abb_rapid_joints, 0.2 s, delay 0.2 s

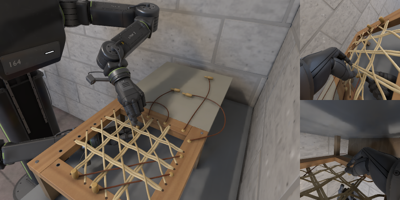R joints 7 16 -49 96 -112 -21 -15, 501 17 851, 79 5 61, 33 80 -50, 0, tips 13 33 105, 13 48 106, 5 38 53, -8 36 47, -18 35 43. L joints 89 36 -104 123 27 -62 74, 500 18 917, 30 -3 -95, -81 52 -27, 10, tips 12 -23 104, 13 -55 106, 6 -36 61, -9 -34 55, -18 -33 49. Torso joints 677. Base. Camera 731 -315 1261, -39 73 -56, 87 49 3
T_ROB_R: MoveAbsJ [6.9,16.3,-49.4,95.8,-111.7,-21.3,-14.7], vmax, fine, tool0;
T_ROB_R: g_MoveTo 0.0;
T_ROB_R: Set_thumb [12.7,33.1,104.7];
T_ROB_R: Set_index [13.3,47.6,105.7];
T_ROB_R: Set_middle [5.5,37.5,53.1];
T_ROB_R: Set_ring [-8.5,35.8,47.0];
T_ROB_R: Set_little [-18.3,35.4,42.9];
T_ROB_L: MoveAbsJ [89.2,35.6,-104.3,122.9,26.6,-61.7,74.2], vmax, fine, tool0;
T_ROB_L: g_MoveTo 10.1;
T_ROB_L: Set_thumb [12.5,-23.0,104.2];
T_ROB_L: Set_index [12.8,-55.0,105.6];
T_ROB_L: Set_middle [5.6,-36.4,61.4];
T_ROB_L: Set_ring [-8.7,-33.5,55.3];
T_ROB_L: Set_little [-18.0,-33.3,48.9];
Set_torso [676.9];
Set_base [0.0,0.0,0.0];

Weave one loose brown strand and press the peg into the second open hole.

T_ROB_R: MoveAbsJ [0.9,13.7,-44.7,97.4,-109.9,-29.5,-13.3], vmax, fine, tool0;
T_ROB_R: g_MoveTo 0.1;
T_ROB_R: Set_thumb [14.3,43.2,101.4];
T_ROB_R: Set_index [14.7,38.0,102.4];
T_ROB_R: Set_middle [5.4,37.5,53.0];
T_ROB_R: Set_ring [-8.8,35.1,47.6];
T_ROB_R: Set_little [-18.0,35.5,43.0];
T_ROB_L: MoveAbsJ [93.3,28.1,-104.1,114.8,43.4,-56.6,64.1], vmax, fine, tool0;
T_ROB_L: Set_thumb [12.6,-22.4,104.2];
T_ROB_L: Set_index [12.2,-55.6,105.4];
T_ROB_L: Set_middle [5.6,-36.4,62.8];
T_ROB_L: Set_ring [-8.8,-33.5,55.2];
T_ROB_L: Set_little [-17.4,-33.3,49.6];
